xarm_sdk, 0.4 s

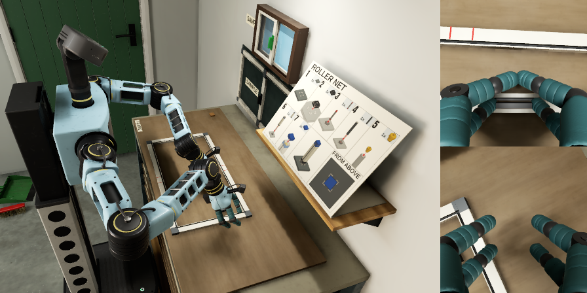R 456 -367 102, 42 -20 -88, -43 -90 0, 37, tips 19 -26 131, 19 27 131, -19 27 131, -19 -27 131. L 476 -108 49, 51 1 -86, 2 -100 1, 0, tips 19 10 125, 19 -3 123, -19 -27 130, -19 28 130. Base. Camera 122 -1026 937, 30 74 -60, 94 -34 6
right.set_servo_cartesian([456.1, -366.8, 102.3, -179.9, -28.0, -25.6])
right.set_gripper_position(280)
right.move_thumb(18.6, -26.3, 131.4)
right.move_index(18.6, 26.8, 131.3)
right.move_middle(-18.6, 26.8, 131.2)
right.move_ring(-18.6, -27.0, 130.7)
left.set_servo_cartesian([476.2, -108.3, 49.5, 179.5, -30.4, 1.7])
left.set_gripper_position(0)
left.move_thumb(18.8, 9.9, 125.4)
left.move_index(18.6, -2.7, 122.8)
left.move_middle(-18.6, -26.6, 129.9)
left.move_ring(-18.6, 28.0, 130.4)
base.move(0.0, 0.0, 0.0)

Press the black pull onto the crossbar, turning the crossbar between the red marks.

right.set_servo_cartesian([457.4, -367.3, 101.6, -180.0, -27.8, -25.6])
right.set_gripper_position(279)
right.move_index(18.6, 26.7, 131.4)
right.move_middle(-18.6, 26.7, 131.3)
right.move_ring(-18.6, -27.1, 130.7)
left.set_servo_cartesian([475.9, -108.0, 33.2, 179.8, -30.1, 1.5])
left.set_gripper_position(104)
left.move_thumb(18.8, 13.7, 127.0)
left.move_index(18.6, -8.8, 125.5)
left.move_middle(-18.6, -6.7, 124.5)
left.move_ring(-18.6, 6.3, 124.0)
base.move(-0.1, 0.0, 0.0)
